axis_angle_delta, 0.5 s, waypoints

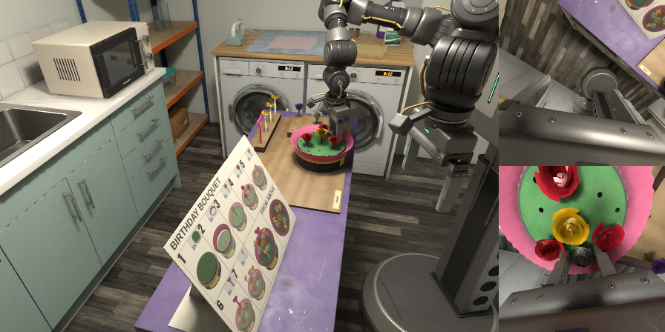R 436 -195 107, -10 -1 -99, 13 -99 0, 44. L 487 405 348, 0 0 -100, 0 -100 0, 110. Camera 831 872 739, -7 -82 -57, -99 11 -4

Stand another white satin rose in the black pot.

right position: 0.1 -0.7 3.8; rotation: 0.02 0.06 1.00 2.0; gripper: 5.1
left position: 0.0 0.0 0.0
